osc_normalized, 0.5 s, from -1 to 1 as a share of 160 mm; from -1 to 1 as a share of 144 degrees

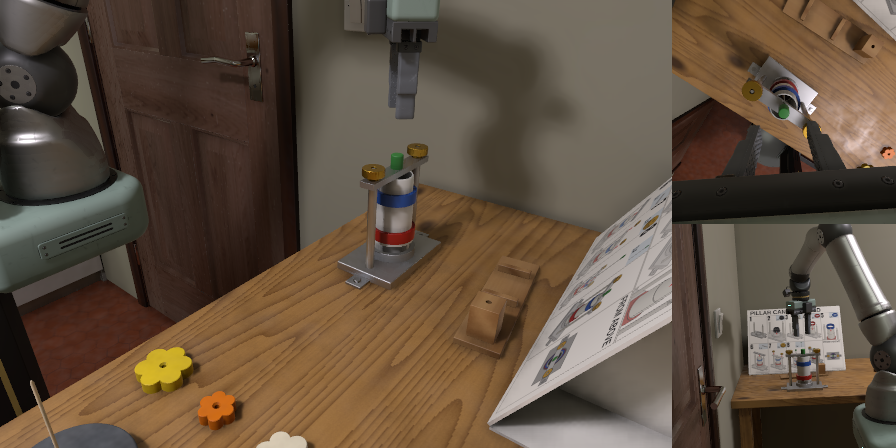R 258 -469 216, 0 0 -100, -76 -65 0, 47. Camera -245 -762 349, 70 55 -46, 61 -79 0

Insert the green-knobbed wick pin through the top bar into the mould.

[0.000, -0.001, 0.230, 0.002, 0.001, 0.000, 0.09]
